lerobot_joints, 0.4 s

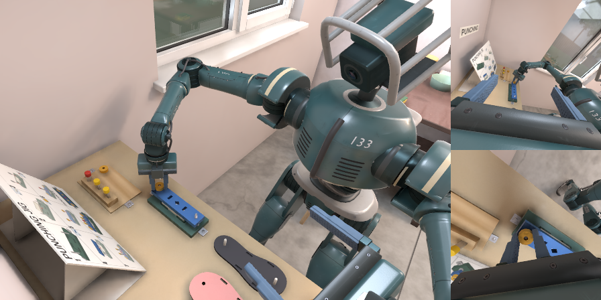R joints 78 74 -88 111 -97 82 162, 401 -358 67, 0 0 -100, -82 57 0, 27. L joints 72 31 -25 77 -54 89 -28, 497 123 444, -13 -98 -18, -96 8 27, 110. Torso joints 365. Base. Camera 722 197 782, -56 -51 -66, -73 68 9
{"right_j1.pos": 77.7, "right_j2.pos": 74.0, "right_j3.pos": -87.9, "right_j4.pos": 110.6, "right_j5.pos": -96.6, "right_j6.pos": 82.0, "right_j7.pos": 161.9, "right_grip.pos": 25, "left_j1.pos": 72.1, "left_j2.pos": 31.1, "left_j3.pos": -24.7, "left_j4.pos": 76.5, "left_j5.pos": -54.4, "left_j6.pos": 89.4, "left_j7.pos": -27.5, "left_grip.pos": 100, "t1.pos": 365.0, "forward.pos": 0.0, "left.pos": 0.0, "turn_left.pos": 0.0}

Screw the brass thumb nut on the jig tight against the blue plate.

{"right_j1.pos": 76.9, "right_j2.pos": 74.0, "right_j3.pos": -87.2, "right_j4.pos": 110.6, "right_j5.pos": -96.8, "right_j6.pos": 82.1, "right_j7.pos": 131.2, "right_grip.pos": 38, "left_j1.pos": 72.1, "left_j2.pos": 31.1, "left_j3.pos": -24.7, "left_j4.pos": 76.5, "left_j5.pos": -54.4, "left_j6.pos": 89.4, "left_j7.pos": -27.5, "left_grip.pos": 100, "t1.pos": 365.0, "forward.pos": 0.1, "left.pos": -0.1, "turn_left.pos": 0.0}
